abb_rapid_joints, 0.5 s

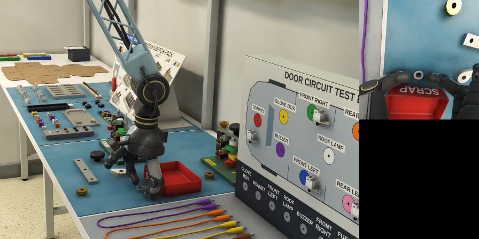R joints 39 32 20 121 -10 31 -106, 559 -181 12, -1 11 -99, -4 99 11, 36, tips 0 -32 158, 30 124 157, 0 27 160, -30 122 159. Torso joints 449. Base. Camera -37 -1268 564, 52 80 -28, 84 -54 4
MoveAbsJ [39.4,32.2,19.9,121.5,-9.6,31.3,-106.1], vmax, fine, tool0;
g_MoveTo 35.8;
Set_thumb [0.0,-32.3,158.2];
Set_index [30.3,124.5,156.9];
Set_middle [0.0,26.8,160.1];
Set_ring [-30.3,122.2,159.3];
Set_torso [449.1];
Set_base [0.0,0.0,0.0];

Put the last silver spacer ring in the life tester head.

MoveAbsJ [39.2,32.7,19.6,121.5,-9.9,30.6,-105.9], vmax, fine, tool0;
g_MoveTo 20.4;
Set_thumb [0.0,-25.7,158.3];
Set_index [30.3,124.1,157.4];
Set_middle [0.0,17.5,160.1];
Set_ring [-30.3,125.4,156.2];
